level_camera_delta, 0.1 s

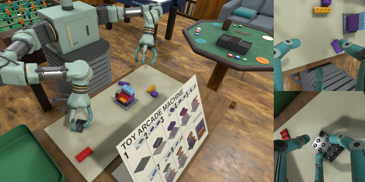R -233 622 421, -11 86 -50, 17 52 84, 47, tips 0 -31 146, 27 16 146, -27 15 147. L 67 539 817, -11 86 -51, -18 -52 -84, 87, tips 0 52 147, 45 -26 147, -44 -26 147. Base. Camera 656, 3 69 72, 100 -5 0

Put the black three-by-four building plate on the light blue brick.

R500500500500500500494t500502499i497498499m503498499 L500500500500500500501t500500500i499500500m500500500 B500500500
